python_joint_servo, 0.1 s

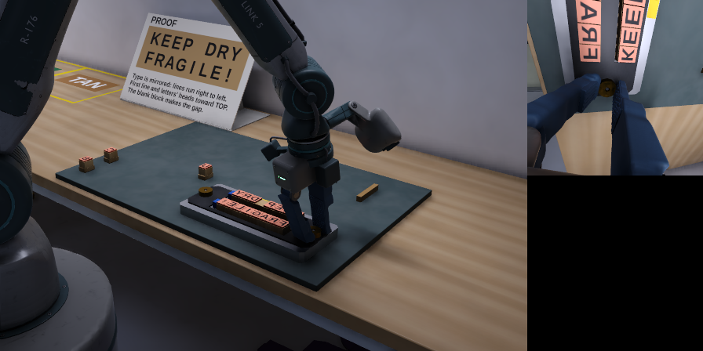R joints 30 20 123 10 26 61, 457 -224 47, 21 -3 -98, 96 -17 21, 22. Torso joints 125. Base. Camera -260 -699 523, 70 58 -41, 64 -77 1
arm.servo_j([0.523, 0.352, 2.152, 0.178, 0.448, 1.069])
arm.gripper.move(0.022)
torso.move(0.125)
base.move(0.000, 0.000, 0.000)

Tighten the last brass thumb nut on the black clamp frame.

arm.servo_j([0.522, 0.356, 2.153, 0.172, 0.442, 1.091])
arm.gripper.move(0.033)
